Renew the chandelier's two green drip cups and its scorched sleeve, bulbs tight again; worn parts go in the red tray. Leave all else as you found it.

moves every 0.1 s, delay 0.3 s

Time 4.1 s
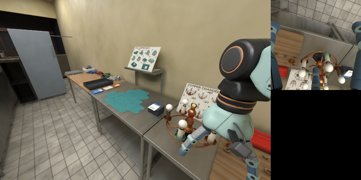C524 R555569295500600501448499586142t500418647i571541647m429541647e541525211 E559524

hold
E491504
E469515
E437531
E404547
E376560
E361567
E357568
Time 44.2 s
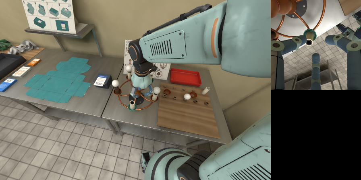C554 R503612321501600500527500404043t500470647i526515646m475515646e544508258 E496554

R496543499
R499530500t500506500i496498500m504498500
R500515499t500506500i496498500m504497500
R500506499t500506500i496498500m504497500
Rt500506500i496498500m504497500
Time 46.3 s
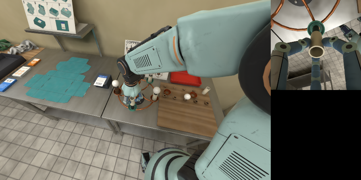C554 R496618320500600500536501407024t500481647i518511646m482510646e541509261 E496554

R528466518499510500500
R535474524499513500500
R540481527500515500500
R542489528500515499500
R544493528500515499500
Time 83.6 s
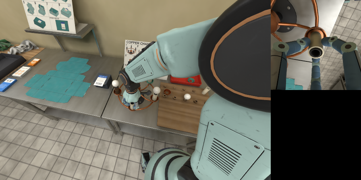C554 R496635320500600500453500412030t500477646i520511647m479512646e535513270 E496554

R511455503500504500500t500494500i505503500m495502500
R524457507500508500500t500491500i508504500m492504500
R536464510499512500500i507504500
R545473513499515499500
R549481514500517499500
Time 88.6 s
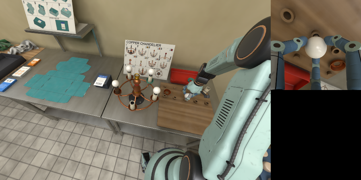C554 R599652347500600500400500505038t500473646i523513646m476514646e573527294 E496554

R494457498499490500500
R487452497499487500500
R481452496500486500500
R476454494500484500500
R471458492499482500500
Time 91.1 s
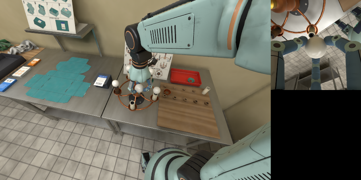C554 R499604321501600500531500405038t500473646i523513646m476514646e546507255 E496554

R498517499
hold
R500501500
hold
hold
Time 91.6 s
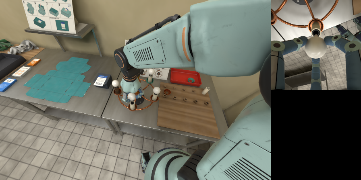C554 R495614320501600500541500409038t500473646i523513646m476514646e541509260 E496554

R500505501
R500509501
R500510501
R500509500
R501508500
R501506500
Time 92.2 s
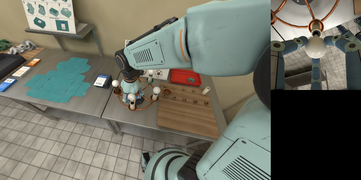C554 R495616320500600500541500409038t500473646i523513646m476514646e540509262 E496554

R501505500
R500505500
R500503500
hold
hold
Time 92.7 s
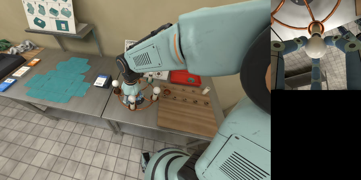C554 R496620320500600500541500409038t500473646i523513646m476514646e540510263 E496554

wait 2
R500501500500522500500
R500501500500546500500
R500501501501555500500
R500501501501555500500t500513495i481491492m517488492
R500501501500556500500
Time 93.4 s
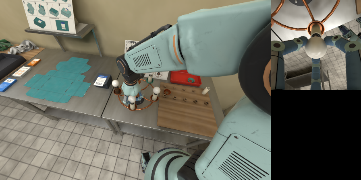C554 R496620320500600500520500402037t500473646i523513646m477514646e540510263 E496554

R500501501500557500500
R500501501500556499500
R500501501500557499500
R500501501500556500500
R500501501501556500500
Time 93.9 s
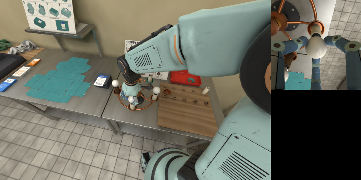C554 R496620320500600500420500441038t500473646i523514646m476514646e540510263 E496554

R500501501500555500500
R500501501500556500500
R500501501500557499500
R500501501500556499500
R500501501501556500500
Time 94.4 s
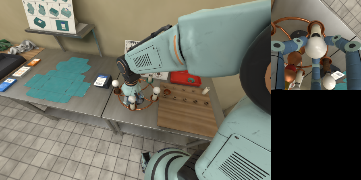C554 R496621320500600500408500539038t500473646i523513646m477514646e540510263 E496554

R501501501501555500500
R501501501500555500500
R501501501500556500500
R501501501500556500500
R501501501500557500500
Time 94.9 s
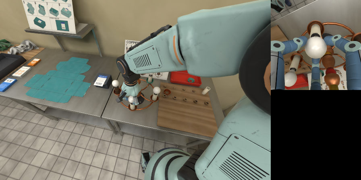C554 R495621320500600500486500599038t500473646i523513646m476513646e540510263 E496554

R501501501501557499500
R501501500501555499500
R500501500500555500500
R500501500500556500500
R500501500501555500500
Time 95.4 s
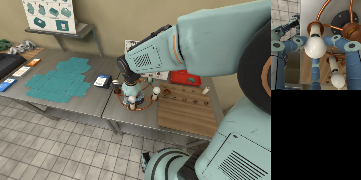C554 R496621320500600500571500570038t500473646i523513646m476513646e539510263 E496554

R500501500501555499500
R500501500500556500500
R500501500500552500500t500511496i487493494m514492494
R500500500500533500500t500504499i495497499m505497499
R499498499500507499500t500499500i501500500m499500500
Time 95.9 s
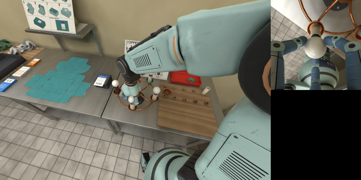C554 R495621320500600500597500475038t500473646i522513646m476513646e539510263 E496554

R499498499500478500500t500497500i502502500m497501500
R500499500500456500500t500497500i502502500
R500499500500446500500m498501500
R500500500499445500500m499501500
R500500500499444500500i502501500m499501500
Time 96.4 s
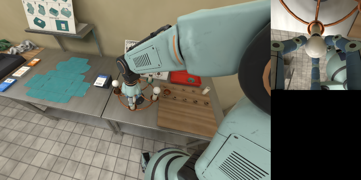C554 R496620320500600500595500469044t500470646i525515647m473514646e540510263 E496554

R500500500500446500500
R500500500500445501500t500499500m499501500
R500500500499445501500i502500500
R500500500499445500500t500499500m500501500
R500500500500445500500m500501500
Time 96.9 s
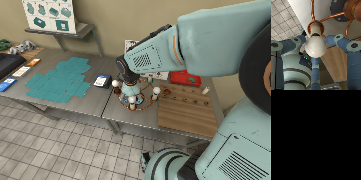C554 R495620320500600500575500566047t500469646i527516647m472515646e540509263 E496554

R500500500500445500500
R500500500499445500500t500499501
R500500500499445500500
R500500500499444500500
R500500500500445500500
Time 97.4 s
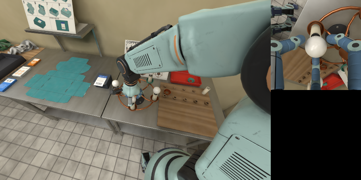C554 R495620320500600500483500599049t500468646i529516647m472516646e540510263 E496554

R500500500500444500500
R500500500499446500500
R500500500499446500500
R500500500500445500500
R500500500500445500500
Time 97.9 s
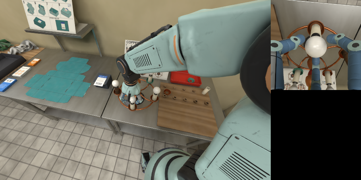C554 R495620320500600500406500535050t500467647i529516647m472516646e540510263 E496554

R500500500499444500500
R500500500499445500500
R500500500500445500500
R500500500500444501500
R500500500499444500500
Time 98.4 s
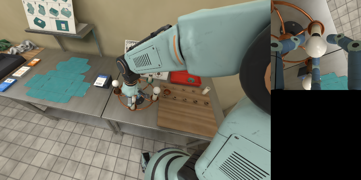C554 R495620320500600500416500446050t500467647i529516647m472516646e540510263 E496554

R500500500499445500500
R500500500500446500500
R500500500500449501500t500506500i495498500m504498501
R500500500500467500500
R500500500500488500500t500506500i495497500m504498500
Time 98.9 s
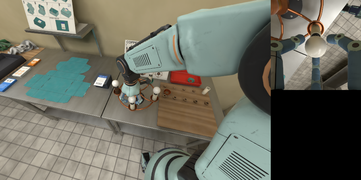C554 R496620320500600500513500401050t500467647i529516647m472516646e540510263 E496554

R500500500500498500500t500501500i495497500m505497500
Rt500504498i496498498m504497498
Rt500510496i489494495m512493495
Rt500516494i483490492m518490492
R500500500500504500500t500518493i481488490m520489490
R500500500500523500500
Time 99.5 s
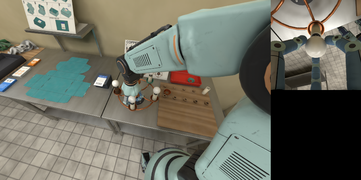C554 R495620320500600500542500409040t500472647i524514647m475514647e540510263 E496554

R500499500500543500500t500516494
R500499500500553500500i481489491
R500499500501555500500
R500499500501555500500
R500499500500555500500
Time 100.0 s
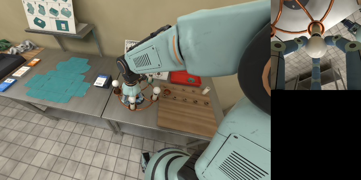C554 R495621320500600500489500401038t500473646i524514646m477514646e540510263 E496554

R500499500500556500500
R500499500500556500500
R500499500500555500500
R500499500500556499500
R500499500500555499500
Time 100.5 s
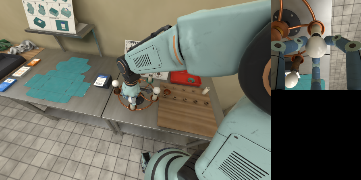C554 R495621320500600500409500458038t500473647i524514646m477514646e540510263 E496554

R500499500501554500500
R500499500501554500500
R500499500501556500500
R500499500500555500500
R500499500500556500500m518488491
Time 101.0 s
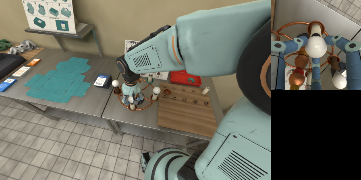C554 R495621320500600500418500557038t500473647i524513646m477514646e539510263 E496554

R500499500501555500500
R500499500501555499500
R500499500500556500500
R500499500500555500500
R500499500501555500500
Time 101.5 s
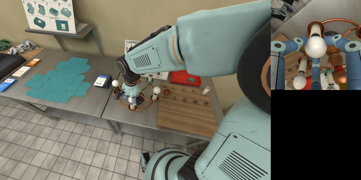C554 R496621320500600500508500600038t500473647i524513646m477513646e539510263 E496554

R500499500501556499500
R500499500500556499500
R500499500500555500500
R500499500501555500500
R500499500501555499500
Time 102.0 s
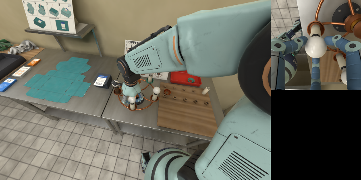C554 R495621320500600500585500553038t500473647i523514646m477513646e539510263 E496554

R500499500500555499500
R500499500500552500500t500512495i485492494m514491494
R500499500500532500500t500504498i495497498m505497498
R500499499500507500500t500499500i501500500m499500500
R500499499500479500500t500497500i503501500m497501500
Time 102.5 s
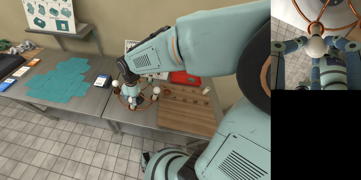C554 R495621320500600500590500455038t500473647i523514646m477513646e539510263 E496554

R500499500500456500500t500496500i504502500m496502500
R500499500500446500500
R500500500499445500500t500497500
R500500500499444500500m499501500
R500500500500446500500
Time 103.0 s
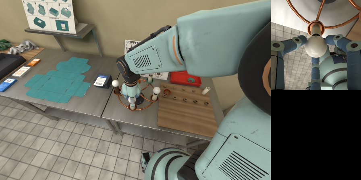C554 R495621320500600500598500479046t500469647i527516646m473515647e539510263 E496554

R500500500500445500500
R500500500499445500500
R500500500499446500500
R500500500499445501500
R500500500499445501500
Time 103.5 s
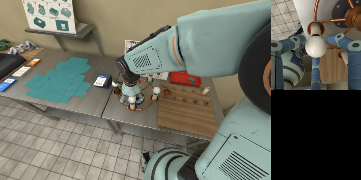C554 R495621320500600500568500573049t500467647i528516646m472516647e539510263 E496554

R500500500500445500500
R500500500500445500500
R500500500500444500500
R500500500499445500500
R500500500499445500500
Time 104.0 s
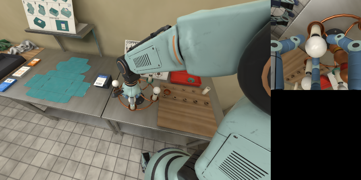C554 R495621320500600500473500596050t500467647i528516646m472516647e539510263 E496554

R500500500500445500500
R500500500500445500500
R500500500499444500500
R500500500499445500500
R500500500500445500500
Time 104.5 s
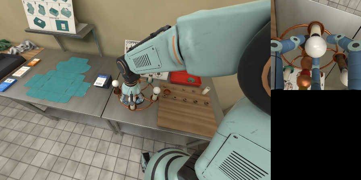C554 R495621320500600500401500516050t500467647i528516646m472516647e539510263 E496554

R500500500500445500500
R500500500499445500500
R500500500499445500500
R500500500500445501500
R500500500500446501500
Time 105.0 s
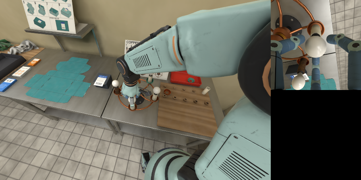C554 R495621320500600500429500430050t500467647i528516646m472516647e539510263 E496554

R500500500500445500500
R500500500500448500500t500505500i496498500m505498500
R500500500500468500500
R500500500500488500500t500505500i496498500m505497500
Ri496498500m505497500
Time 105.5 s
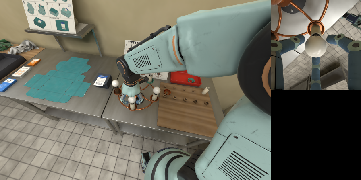C554 R495621320500600500523500403049t500467647i528516646m472516647e539510263 E496554

Rt500504499i496497499m504498499
R500500500500500500500t500509497i489493496m511494495
Rt500515494i483489492m518490491
R500500500500504500500t500516493i481489490m519489490
R500499500500523500500t500515494i482489491
R500499500500543500500
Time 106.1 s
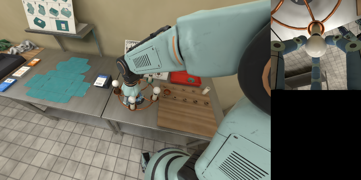C554 R495621320500600500542500409039t500472647i524514647m477513647e539510263 E496554

R500499500500553500500m518490491
R500499500501556500500
R500499500501556500500
R500499499500555500500
R500499499500555500500
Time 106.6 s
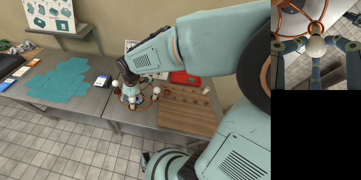C554 R495621320500600500479500402038t500473646i524514646m477513646e539510263 E496554

R500499499500555499500
R500499499500555500500
R500499499500556500500
R500499499500555500500
R500499499501554500500
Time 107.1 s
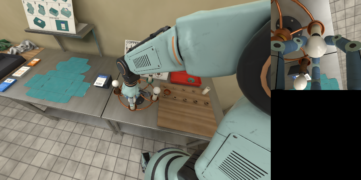C554 R495621320500600500405500468038t500473646i524513646m477513646e539510263 E496554

R500499499501556499500
R500499499500556500500
R499499499500555500500
R499499499500555500500
R499499499501555500500
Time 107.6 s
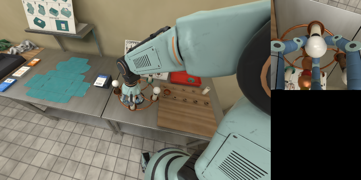C554 R495622320500600500424500565038t500473646i524514646m477513646e539510263 E496554

R499499499501556500500
R499499499500556500500
R499499500500555500500
R499499500500556500500
R499499500501556500500
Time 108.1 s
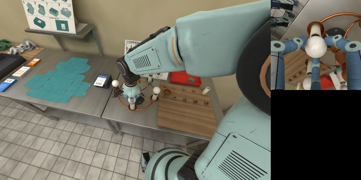C554 R495622320500600500517500599038t500473646i523514646m477513646e539510263 E496554

R499499500501555499500
R499499500500555499500
R499499500500556500500
R500499500501555500500
R500499500501554500500
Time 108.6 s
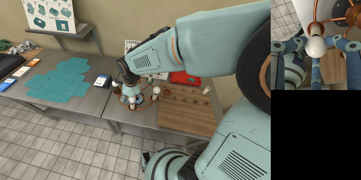C554 R495622320500600500597500526038t500473646i524514646m477514646e539510264 E496554

R499499500500551500500t500511496i486492494m514492494
R500498500500533500500t500504499i495497499m505497499
R500498500500507500500t500499500i501500500m499500500
R500498500500478500500t500497500i502501500m497501500
R500499500500456500500t500496499i503502499m497502499
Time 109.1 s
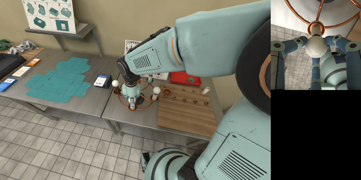C554 R495622320500600500582500443038t500473646i524514646m477514646e539510263 E496554

R500500500500447500500t500497500
R500500500499444500500m499501500
R500500500499444500500i501500500m498501500
R500500500500444500500
R500500500500445500500t500499500i501500501
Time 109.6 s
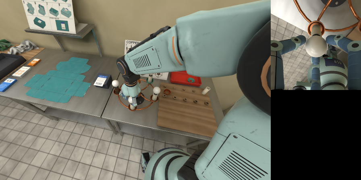C554 R495621320500600500600500510047t500468646i528516646m473516646e539510263 E496554

R500500500499445500500
R500500500499445500500
R500500500499445500500
R500500500500444501500
R500500500500448501500t500505500i496497500m503498500
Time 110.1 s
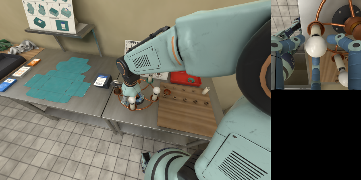C554 R495621320500600500543500590050t500467646i529517647m472516646e539510263 E496554

R501500500500467500500
R500500500500488500500t500505500i495498500m503498500
Rt500505500i495498500m503498500
R500500500t500499500i498499500m499500500
Rt500505498i493496497m507496498
